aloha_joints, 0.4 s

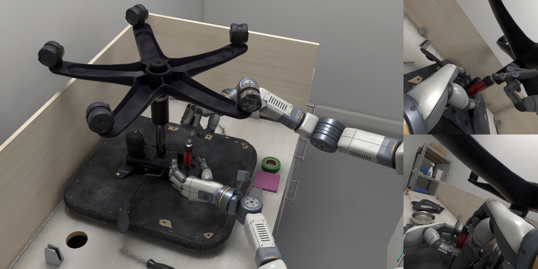R joints 72 23 -27 47 102 -63 -44, 644 -97 257, 24 68 -69, 55 49 67, 0, tips 21 44 80, 17 50 125, 6 44 74, -10 40 66, -22 39 60. L joints 66 12 -81 74 153 45 4, 650 -87 185, 60 -80 1, -80 -60 -2, 47, tips 15 -18 125, 21 -81 126, 4 -78 126, -13 -77 121, -28 -77 109. Torso joints 442. Camera 344 779 1033, 23 -74 -63, -95 -32 3
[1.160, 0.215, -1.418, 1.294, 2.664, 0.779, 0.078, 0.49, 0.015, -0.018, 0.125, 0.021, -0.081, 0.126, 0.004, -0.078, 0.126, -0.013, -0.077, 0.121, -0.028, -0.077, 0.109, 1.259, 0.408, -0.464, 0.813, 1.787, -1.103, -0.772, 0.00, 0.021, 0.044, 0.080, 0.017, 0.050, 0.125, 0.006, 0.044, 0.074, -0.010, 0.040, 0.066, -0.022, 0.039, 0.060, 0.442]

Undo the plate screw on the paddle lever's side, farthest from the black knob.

[1.142, 0.251, -1.415, 1.279, 2.622, 0.654, 0.136, 0.37, 0.015, -0.026, 0.124, 0.021, -0.072, 0.125, 0.004, -0.071, 0.125, -0.013, -0.073, 0.121, -0.028, -0.075, 0.109, 1.259, 0.406, -0.464, 0.810, 1.786, -1.103, -0.774, 0.00, 0.021, 0.044, 0.081, 0.016, 0.053, 0.125, 0.006, 0.044, 0.074, -0.010, 0.040, 0.066, -0.022, 0.039, 0.060, 0.442]
